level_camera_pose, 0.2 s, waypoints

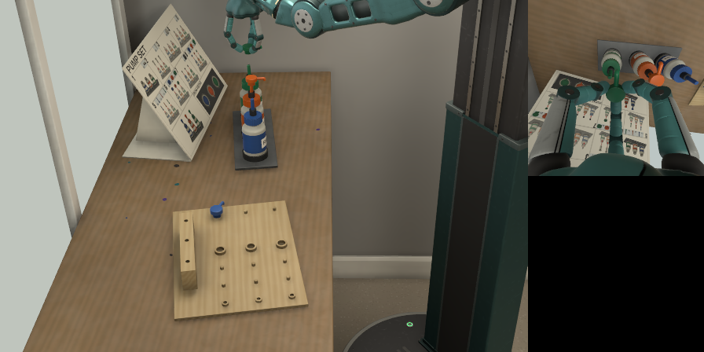R -83 856 1874, 0 100 0, -38 0 -93, 22, tips 0 -20 152, 17 10 151, -17 10 151. Base. Camera 1094, -3 56 83, 100 5 0
R479714718500600500462500407022t500500500i500500500m500500500 B500500500

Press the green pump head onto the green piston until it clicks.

R479716720500600500462500407008t500530482i467479473m534478473
